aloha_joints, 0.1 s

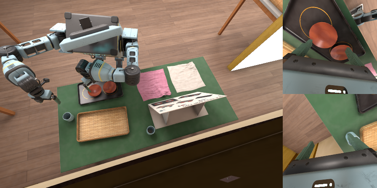R joints 146 45 -95 97 -80 94 -128, 562 -241 132, 11 -1 -99, -1 100 -1, 110. L joints 142 12 -90 115 102 -95 156, 388 13 77, 8 13 -99, -80 60 1, 110. Torso joints 250. Base. Camera 841 342 999, -40 1 -91, -6 100 4
[2.470, 0.211, -1.569, 2.014, 1.774, -1.655, 2.720, 1.00, 2.552, 0.780, -1.653, 1.698, -1.395, 1.639, -2.236, 1.00, 0.250, 0.000, 0.000, 0.000]

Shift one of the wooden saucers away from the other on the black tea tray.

[2.473, 0.123, -1.566, 1.909, 1.784, -1.658, 2.790, 1.00, 2.553, 0.779, -1.653, 1.699, -1.395, 1.639, -2.235, 1.00, 0.250, 0.000, 0.000, 0.000]
